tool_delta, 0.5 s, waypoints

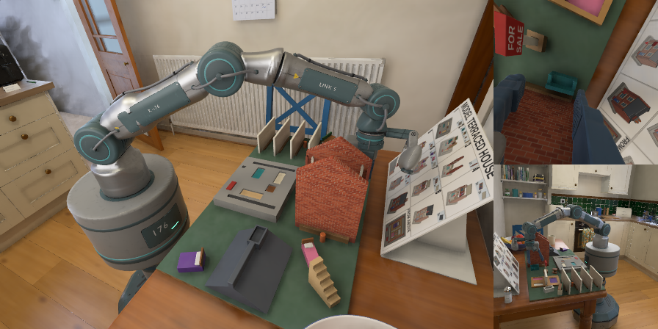R 278 509 569, -6 99 -10, 91 1 -41, 78. Base. Camera 1341, -5 57 82, 100 9 0

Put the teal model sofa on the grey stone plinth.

R508498543499499498500 B500500500
